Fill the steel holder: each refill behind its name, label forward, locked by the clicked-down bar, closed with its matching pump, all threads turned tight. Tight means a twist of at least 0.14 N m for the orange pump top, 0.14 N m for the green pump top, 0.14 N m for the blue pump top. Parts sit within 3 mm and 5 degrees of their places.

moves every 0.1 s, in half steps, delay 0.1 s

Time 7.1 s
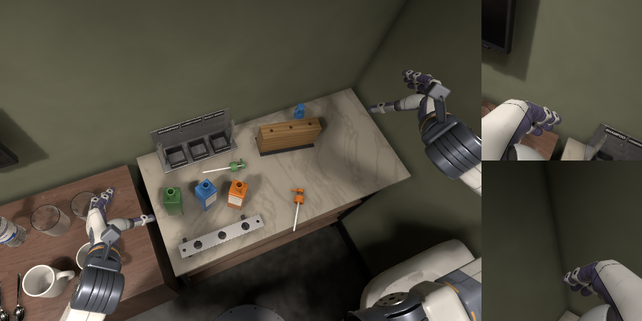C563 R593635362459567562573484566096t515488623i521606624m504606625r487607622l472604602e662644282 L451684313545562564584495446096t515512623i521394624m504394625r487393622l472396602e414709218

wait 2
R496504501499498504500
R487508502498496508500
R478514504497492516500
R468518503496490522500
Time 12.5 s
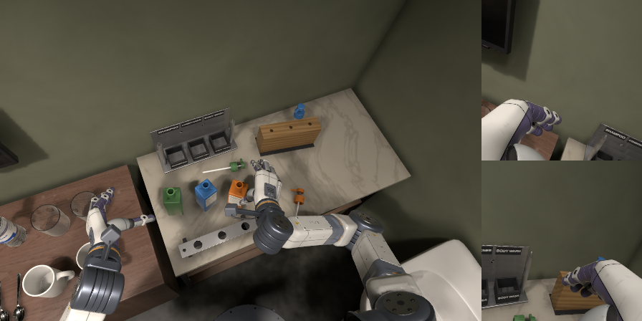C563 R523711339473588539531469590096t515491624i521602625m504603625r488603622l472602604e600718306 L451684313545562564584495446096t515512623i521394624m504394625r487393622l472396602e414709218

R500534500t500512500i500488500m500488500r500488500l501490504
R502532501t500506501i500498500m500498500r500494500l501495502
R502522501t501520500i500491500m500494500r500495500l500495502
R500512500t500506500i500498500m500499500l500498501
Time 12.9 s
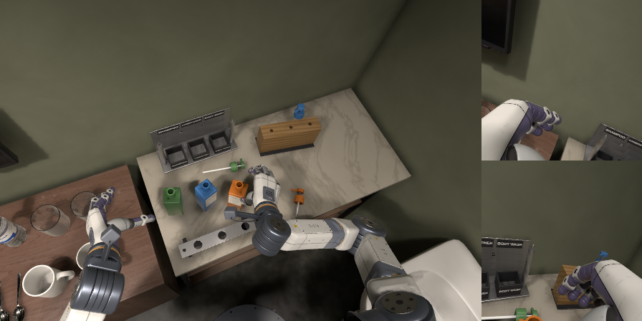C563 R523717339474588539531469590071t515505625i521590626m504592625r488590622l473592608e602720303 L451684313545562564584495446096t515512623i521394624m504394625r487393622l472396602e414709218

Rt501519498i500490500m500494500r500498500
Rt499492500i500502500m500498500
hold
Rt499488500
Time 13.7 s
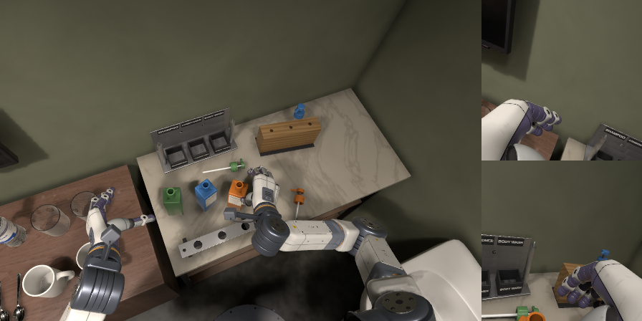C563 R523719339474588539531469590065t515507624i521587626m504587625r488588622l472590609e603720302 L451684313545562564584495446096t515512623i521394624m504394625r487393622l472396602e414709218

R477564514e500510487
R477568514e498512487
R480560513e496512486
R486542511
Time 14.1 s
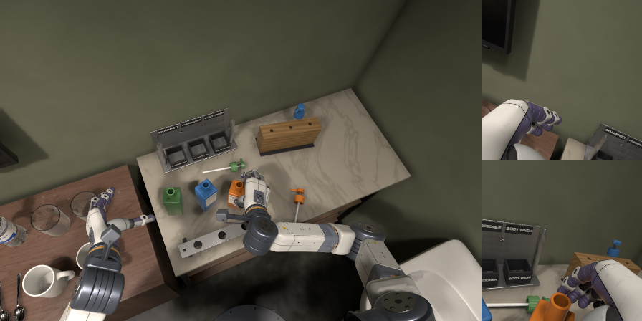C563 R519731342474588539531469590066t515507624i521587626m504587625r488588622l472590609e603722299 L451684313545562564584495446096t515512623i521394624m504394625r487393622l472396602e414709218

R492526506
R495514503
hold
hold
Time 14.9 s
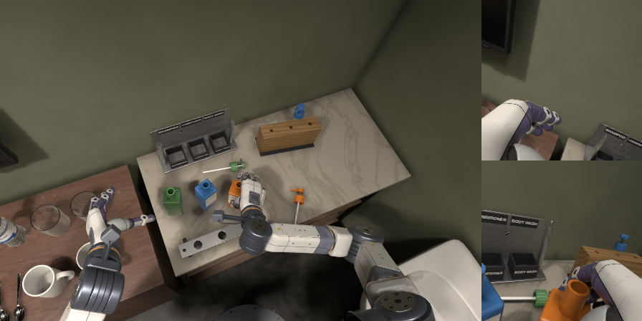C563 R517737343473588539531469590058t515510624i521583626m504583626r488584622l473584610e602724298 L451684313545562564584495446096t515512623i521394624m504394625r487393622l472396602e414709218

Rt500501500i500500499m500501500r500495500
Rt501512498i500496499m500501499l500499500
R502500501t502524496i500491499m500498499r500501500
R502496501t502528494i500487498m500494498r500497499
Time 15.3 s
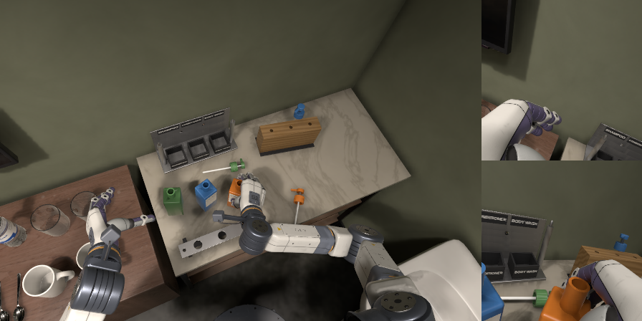C563 R517737343474588539531469590050t515514624i521580625m504579625r488577622l473578609e602724298 L451684313545562564584495446096t515512623i521394624m504394625r487393622l472396602e414709218

R500488500i499486498r500495499
R497474503t502528493i499482497m500490498l500496500
R490458512500496500500
R476444531500488500500l500496500
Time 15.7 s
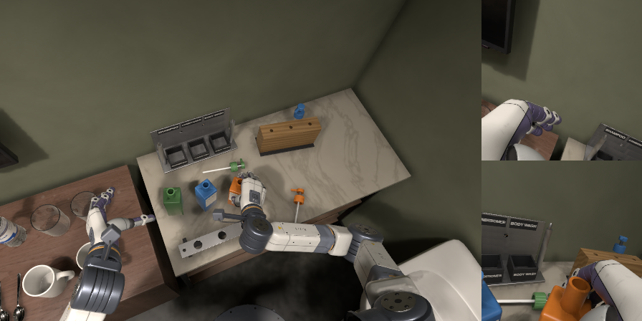C563 R517734344473588539531469590047t515516624i520579625m504577625r487576621l473576609e602723298 L451684314545562564584495446096t515512623i521394624m504394625r487393622l472396602e414709218

R456440558500476500500t502529493e484462547
R439442580500466500500e483452558
R430448590500462500500e479450556
R423458584502460501500e471456548
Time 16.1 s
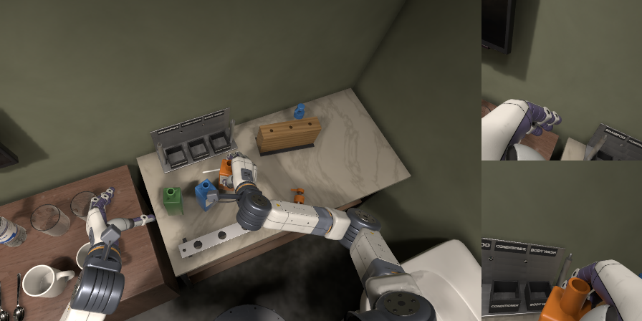C563 R507723356467588533514470594047t515516625i520578625m504576625r487575621l472574609e598717307 L451684314545562564584495446096t515512623i521394624m504394625r487393622l472396602e414709218

R413470576502460501500e463458541
R405486568502462501500e452462536
R393502560500462500500e439466530
R391514551499462502500e432470524
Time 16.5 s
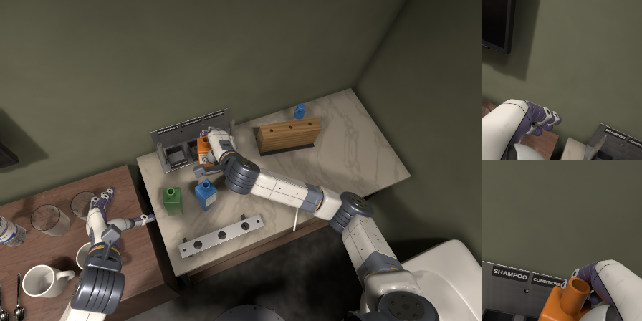C563 R489718370460588524489469595047t515516625i520578625m504576625r487575621l472574609e591708316 L451684314545562564584495446096t515512623i521394624m504394625r487393622l472396602e414709218

R395516546501464502500e429468521
R411514539501470502500
R438508527502480501500t501530493
R462506516502488501500
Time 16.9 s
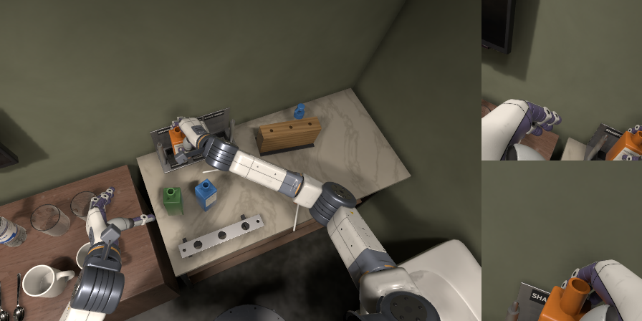C563 R469721379455588514468470590047t515516625i520578625m504576625r487575621l472574609e577702320 L451684314545562564584495446096t515512623i521394624m504394625r487393622l472396602e414709218

hold
R496500501499498502500
hold
R500498500500500500500
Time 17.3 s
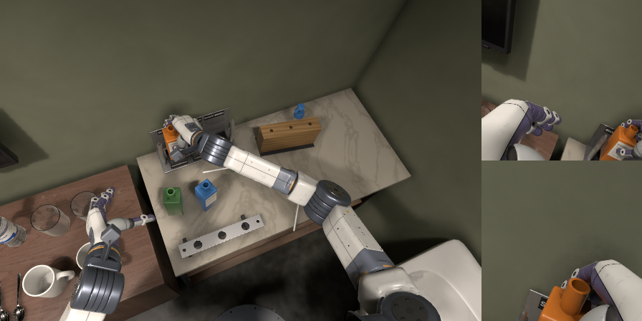C563 R466722380454588512465469588047t515516625i520578625m504576625r487575621l472574609e573700321 L451684314545562564584495446096t515512623i521394624m504394625r487393622l472396602e414709218

hold
R501506498
R499512496499500498500
R499518496497500497500
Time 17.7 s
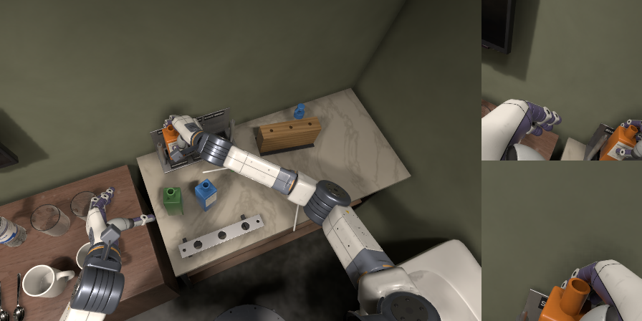C563 R466723380455588512464470588047t515516625i520578625m504576625r487575621l472574609e573701320 L451684314545562564584495446096t515512623i521394624m504394625r487393622l472396602e414709218

R499516498
R502524501
R500534500
R501538498
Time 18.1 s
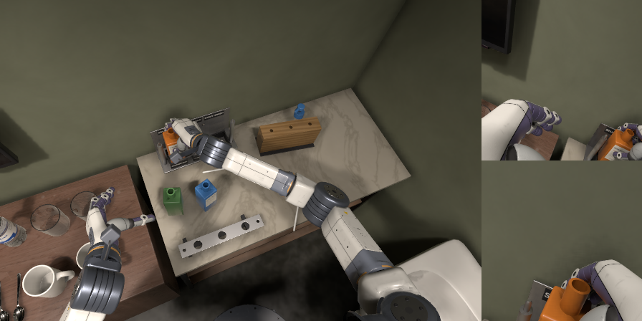C563 R466727380456589511464471589047t515516625i520578625m504576625r487576621l472574609e572701320 L451684314545562564584495446096t515512623i521394624m504394625r487393622l472396602e414709218

R501536498
R501526498
R501518498
R500506500
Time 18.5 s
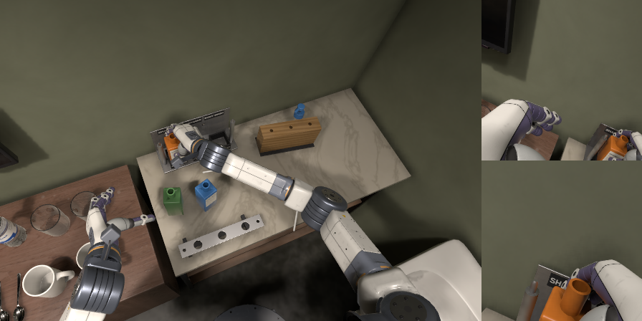C563 R466735380456589511464471589047t514516625i520578625m504577625r487576621l472574609e572705317 L451684314545562564584495446096t515512623i521394624m504394625r487393622l472396602e414709218

hold
hold
hold
Rt500518497i500490499m500495499r500498500
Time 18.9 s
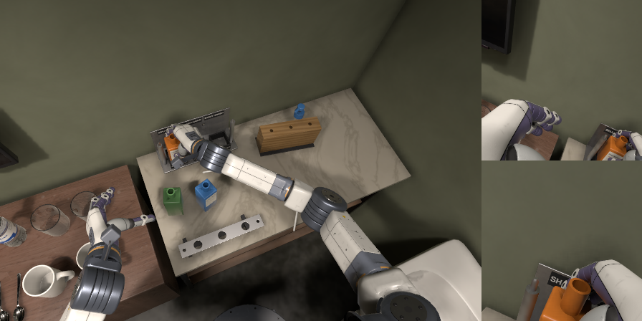C563 R466735380456589511464471589047t514516625i520578625m504577625r487576621l472574609e571705317 L451684313545562564584495446096t515512623i521394624m504394625r487393622l472396602e414709218

Rt500503500i500498500m500499500r500499500
Rt500498500i500502500m500502500r500502500l500502500
Rt500497500i500504500m500504500r500504500l500504500
Rt500492499i500508500m500508500r500508500l500511500
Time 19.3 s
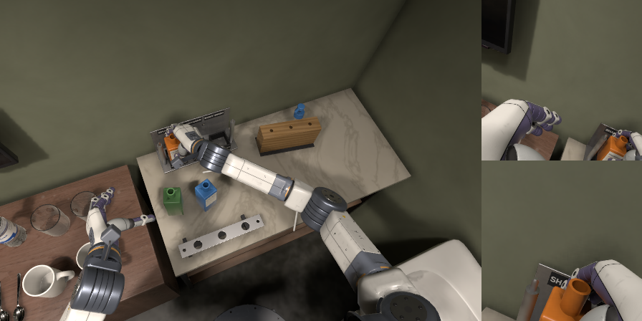C563 R466734380456589511464471589051t514513625i521580625m504578625r487577622l472575609e571705317 L451684313545562564584495446096t515512623i521394624m504394625r487393622l472396602e414709218

Rt501492499i500509500m500509500r500508500l500512500
Rt501495500i500505500m500505500
R502498501t501498500m500503500r500505500l500505500
R502492501l501501500
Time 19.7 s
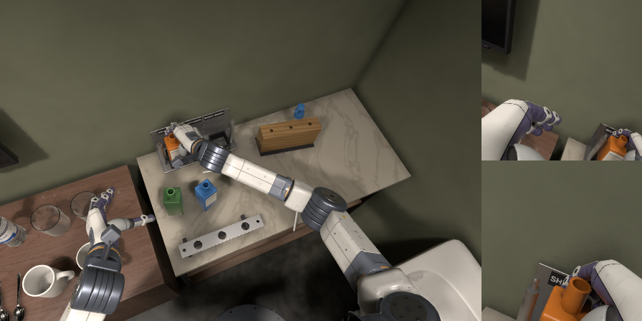C563 R466735380456589511464471589066t515506624i521588625m504586625r487585622l472587609e571705317 L451684313545562564584495446096t515512623i521394624m504394625r487393622l472396602e414709218

R504482501l500502500
R509460498500498500500e513482514
R514442494e522476519
R533434472501494496500
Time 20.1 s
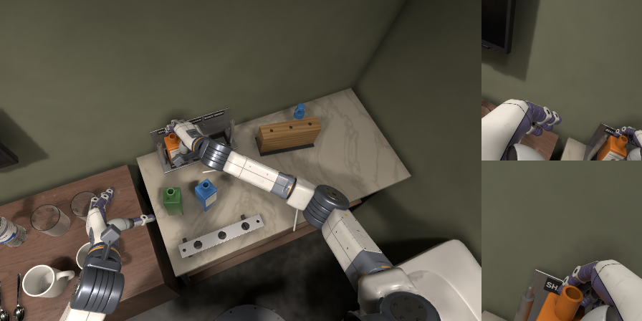C563 R467729380456589511464471588066t515506624i521588625m504587625r487588622l472590609e573703318 L451684314545562564584495446096t515512623i521394624m504394625r487393622l472396602e414709218

R553440447500488492500
R571444429500484487500
R576450418500482487500
R578458412500480485500e586480506
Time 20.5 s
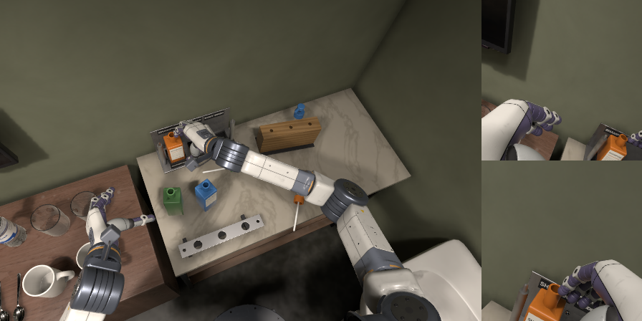C563 R478717369460591509455472585066t515506624i521588625m504587625r487588622l472590609e584700321 L451684313545562564584495446096t515512623i521394624m504394625r487393622l472396602e414709218

R575470409500480485500e580478503
R563492412498482487500
R552516415497484489500
R536524434498486491500
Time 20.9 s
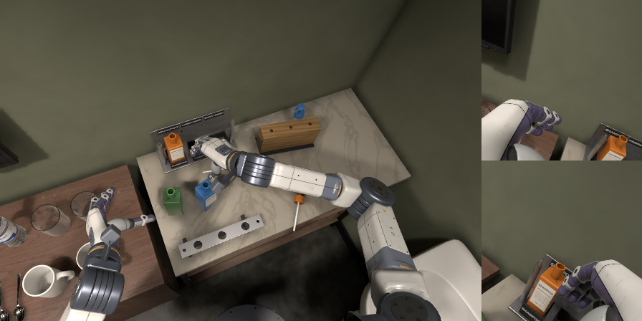C563 R492713351467594505443476579066t515506624i521588625m504587625r487588622l472590609e600697322 L451684313545562564584495446096t515512623i521394624m504394625r487393622l472396602e414709218

R524522455500490494500
R511512478
R503506490499498498500
hold
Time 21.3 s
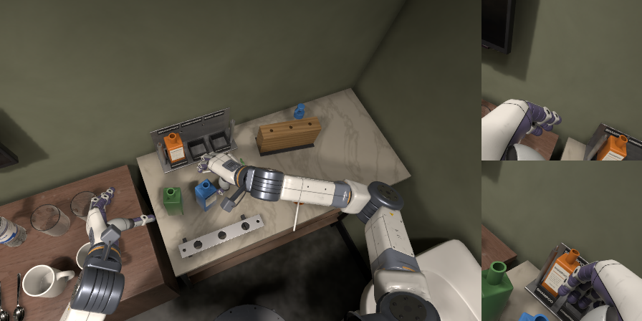C563 R496716343470595503438478576066t515506624i521588625m504587625r487588622l472590609e606699319 L451684313545562564584495446096t515512623i521394624m504394625r487393622l472396602e414709218

hold
hold
R498514499
R492532498
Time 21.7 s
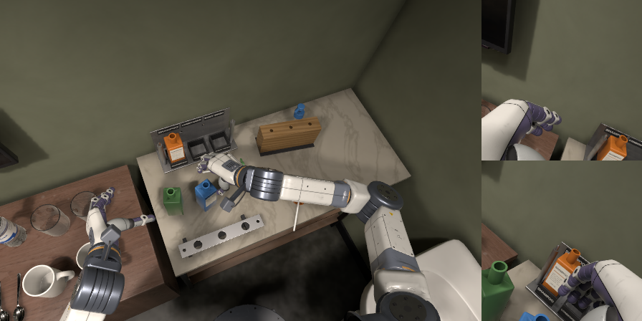C563 R496716343471596503438479575066t515506624i521588625m504587625r487588622l472590609e606698319 L451684313545562564584495446096t515512623i521394624m504394625r487393622l472396602e414709218

R487558494
R483570493
R485572494e494528484
R487560494
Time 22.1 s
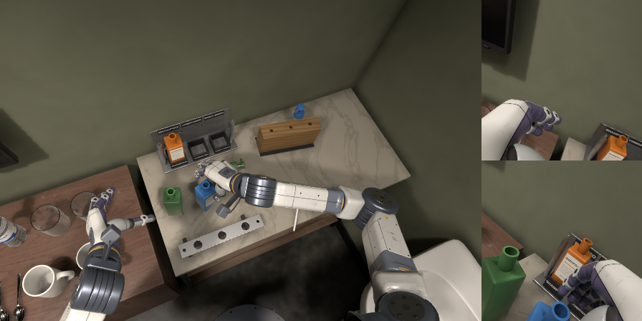C563 R494728342471596502438479575066t515506624i521588625m504587625r487588622l472590609e605703317 L451684313545562564584495446096t515512623i521394624m504394625r487393622l472396602e414709218

R493542496
R495526496
R498512499
hold
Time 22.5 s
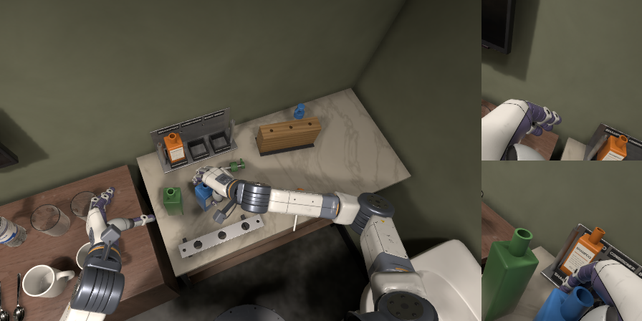C563 R492735341471596502438479575066t515506624i521588625m504587625r487588622l472590609e604707314 L451684313545562564584495446096t515512623i521394624m504394625r487393622l472396602e414709218

hold
hold
Rt500513500i500488500m500488500r500488500l500489500
hold
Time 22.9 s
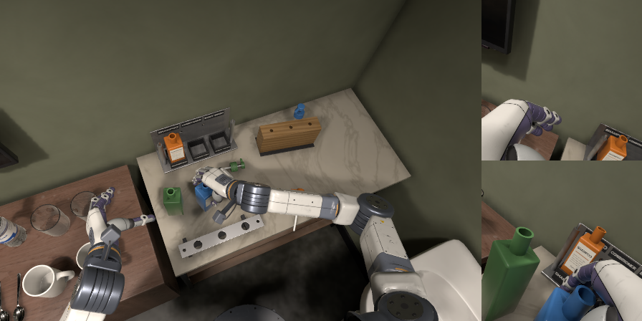C563 R492736341471596502438479576066t515506624i521588625m504587625r487588622l472590609e604707314 L451684313545562564584495446096t515512623i521394624m504394625r487393622l472396602e414709218

Rt500512500i500488500m500488500r500488500l500489500
Rt500501500i501500500m501501500r500496500l500497500
Rt501512498i500496499m501500499l500499500
Rt501524495i500491498m501497498r501497499
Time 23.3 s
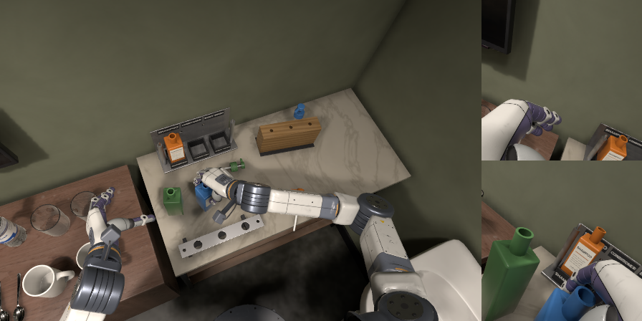C563 R492736341471596503438479575049t515514625i521578626m504578625r487577622l472577610e604707314 L451684313545562564584495446096t515512623i521394624m504394625r487393622l472396602e414709218

Rt502528494i500487498m500494499r501496499
Rt501526494m500494499
R500494500t501528493i500483497m500491498l500496500
R500486500m500491498
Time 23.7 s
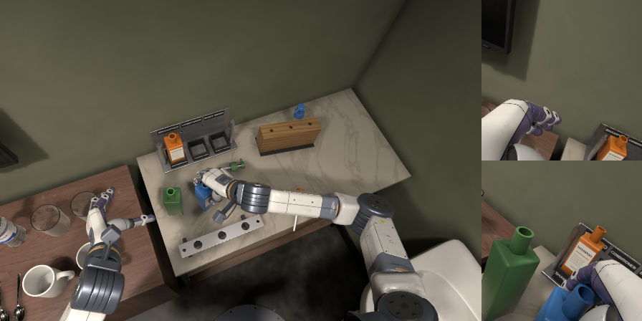C563 R492736341471596502438479576046t516517624i521578625m504578625r488577622l472577609e604707314 L451684313545562564584495446096t515512623i521394624m504394625r487393622l472396602e414709218

R502470509
R504452522500504500500
R510438551500508500500
R515434584500514500500
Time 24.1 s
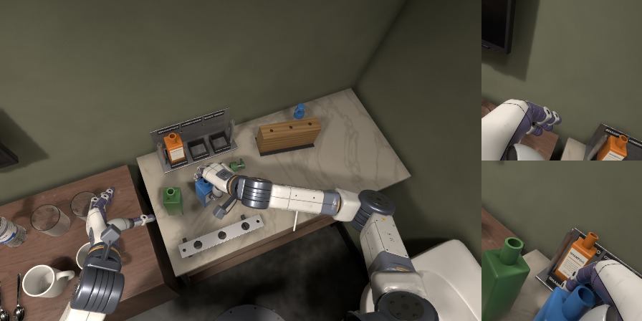C563 R493730344471596503439479576045t516517624i521577625m504577625r488577622l472574609e604705316 L451684313545562564584495446096t515512623i521394624m504394625r487393622l472396602e414709218

R522440611500518500500
R522450617500520500500e490460526
R524466618500520500500e487464523
R523484621502522501500e482474518
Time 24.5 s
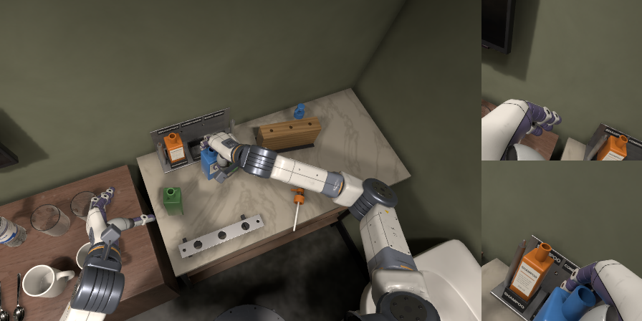C563 R497719365472596506449480583045t516517624i521577625m504577625r488577622l472574609e602698321 L451684314545562564584495446096t515512623i521394624m504394625r487393622l472396602e414709218

R523502619502520501500e478484512
R522514615502518501500e474488511
R518518593500516500500
R512514564502512501500
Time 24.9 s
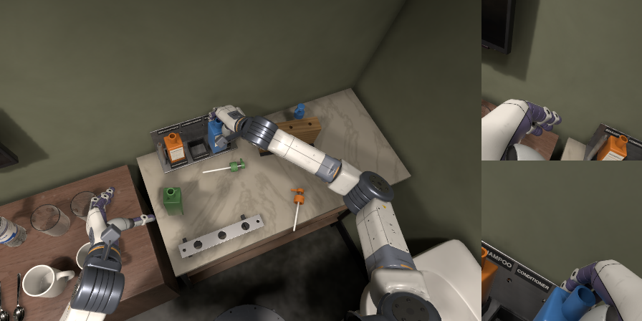C563 R501720389473596509460480589045t516517624i521577625m504577625r488577622l472574609e598693324 L451684314545562564584495446096t515512623i521394624m504394625r487393622l472396602e414709218

R506506535502506501500
hold
hold
hold
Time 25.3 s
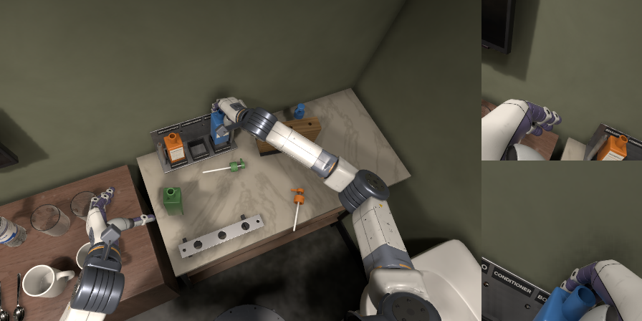C563 R503721395473596511463479591045t516517624i521577625m504577625r488577622l472574609e595693325 L451684314545562564584495446096t515512623i521394624m504394625r487393622l472396602e414709218

hold
R500506500499498498500
R501510498497496497500
R501514498
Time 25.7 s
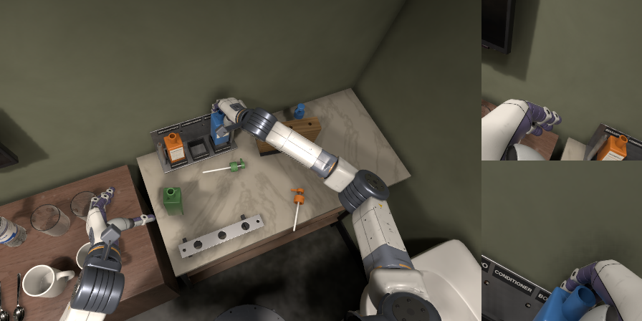C563 R503722395474596510462480591045t516517624i521577625m504577625r488577622l472574609e595693325 L451684314545562564584495446096t515512623i521394624m504394625r487393622l472396602e414709218

R501516498
R500526500
R500534500t500529493
R500536500
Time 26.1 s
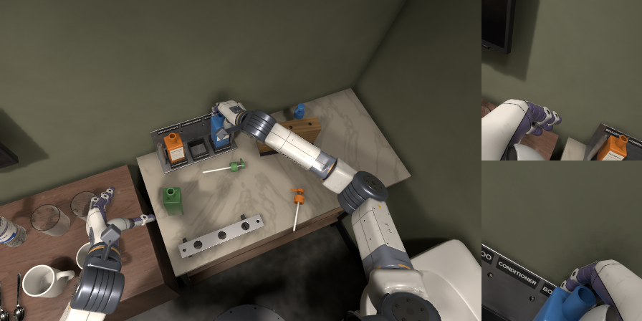C563 R503727395474596509462481590045t516517624i521577625m504577625r488577622l472574609e595694324 L451684314545562564584495446096t515512623i521394624m504394625r487393622l472396602e414709218

R501534498
R500524500
R500514500
R500504500
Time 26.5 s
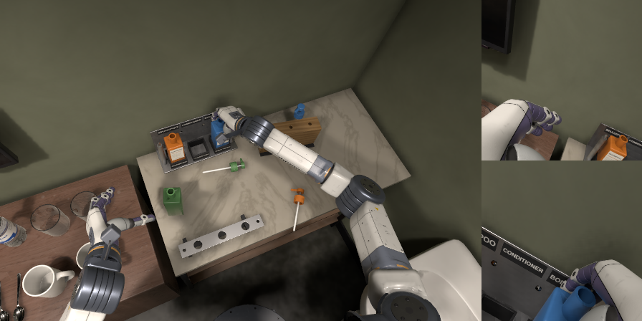C563 R503733395474596509462481590045t515517624i521577625m504577625r488577622l472574609e594697323 L451684314545562564584495446096t515512623i521394624m504394625r487393622l472396602e414709218

hold
hold
hold
Rt500515497i499492499m500496499r500498500
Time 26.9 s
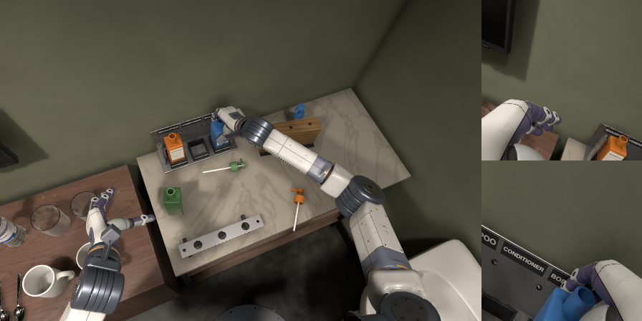C563 R503734395474596509462481590045t515517624i521577625m504577625r488577622l472574609e594697323 L451684314545562564584495446096t515512623i521394624m504394625r487393622l472396602e414709218

Rt499500500i500499500m500499500r500499500
Rt500498500i500502500m500502500r500502500l500502500
Rt500496500i500504500m500504500r500505500l500505500
Rt500491500i500510500m500510500r500509500l500514500
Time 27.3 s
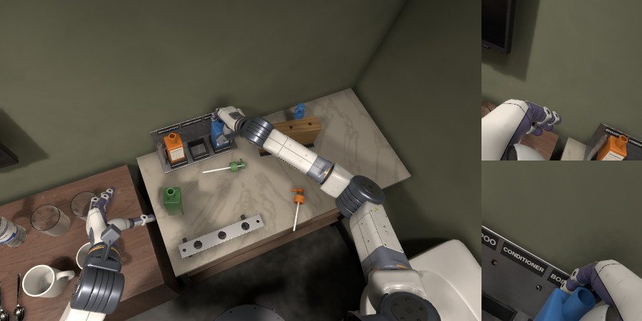C563 R503734395474596509462481590049t515514625i521579625m504578625r487578622l472574609e594697323 L451684314545562564584495446096t515512623i521394624m504394625r487393622l472396602e414709218

Rt500492500i500510500
Rt500496500i500504500m500504500
R500500500i500499500 Lt500497501i500503501m500503500r500504500l500502501
R502492501 L501502502501506502500t500489501i500512501m500512500r500512500l500509505
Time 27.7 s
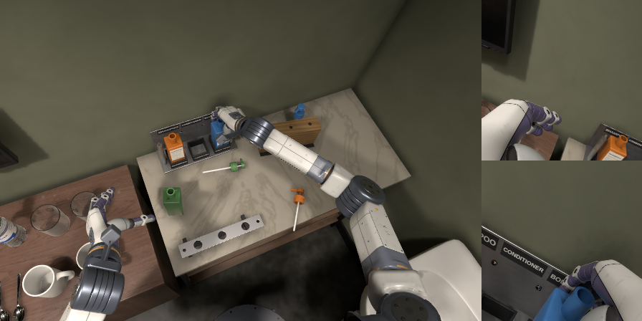C563 R503733395474596509462481590065t515507624i521587625m504586625r487586622l472588609e594697323 L451684313545562564584495446096t515512623i521394624m504394625r487393622l472396602e414709218

R504482499t500501500 L503506505505514506500t500488501m500512500r500512500
R510462501 L505514510507528512500t500487500i500512500m500512500r500512500
R517442499500498500500e519472512 L508522515511542520500t500497500i500499500m500501500r500506500l501505502
R536422498501494502500e543464511 L508526521514552525500t500485501i500508501m500505500r500506500l501506502
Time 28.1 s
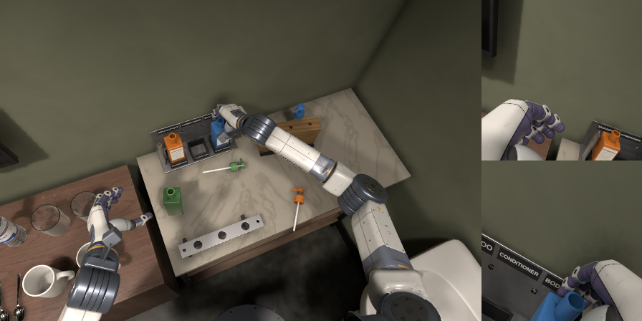C563 R504728395474596509462481590062t515508624i521585625m504586625r487586622l472588609e595696323 L452686315550563560576501435075t515498624i521408625m504407625r488407622l472405607e414709215

R557416496501488504500 L512530524517558528500t500497500i500501500m500501500
R575414487502484507500 L514530525517562528500t501481499i500510500m500506500
R583418472504482507500 L515530525519564528500t500503499i500498499m500502500
R586426456504482507500 L514528525519562528500t500494500i500503500m500504500l499497499
